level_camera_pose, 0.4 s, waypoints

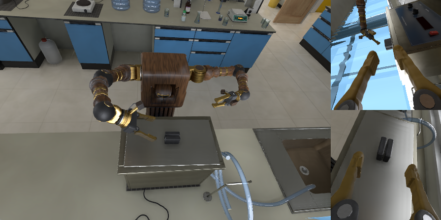R 1 598 360, 81 59 7, 8 1 -100, 82. L 367 704 620, -92 0 -39, 0 100 0, 30. Camera 1080, 8 79 61, 100 -10 0
R500649340581559507508501400082 L592676405408500461500600500030

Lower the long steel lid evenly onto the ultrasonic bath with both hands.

done
